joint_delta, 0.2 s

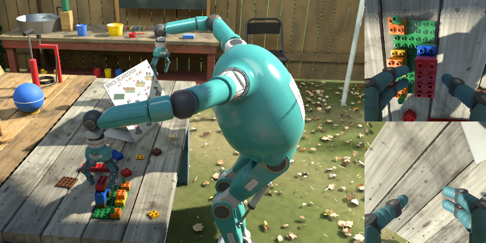R joints 114 93 -94 87 105 -80 -36, 525 -457 150, 1 0 -100, 61 79 1, 54, tips 0 -36 146, 12 35 147, -12 35 146. L joints 77 99 -66 75 -76 78 3, 467 587 89, -4 0 -100, 99 12 -4, 51, tips 0 35 145, 12 -34 146, -12 -34 147. Torso joints 390. Base. Camera -51 1692 887, 18 -88 -43, -98 -21 0

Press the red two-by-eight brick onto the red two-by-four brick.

R500500500500500500500499t500500500i500500500m500500500 L511506507504499517503522t500512501i500489501m500489500 B500500500
